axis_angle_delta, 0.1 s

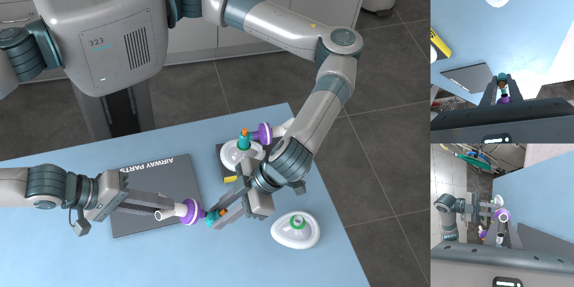R 566 -94 191, 28 77 -58, -20 -54 -82, 21. L 605 14 104, -20 -55 -81, 94 -34 0, 26. Camera 1058 -241 1145, -50 28 -82, 49 87 0

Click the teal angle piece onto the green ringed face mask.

right position: 0.1 0.2 -0.1; gripper: 0.0
left position: 0.0 0.0 0.0; gripper: 0.0
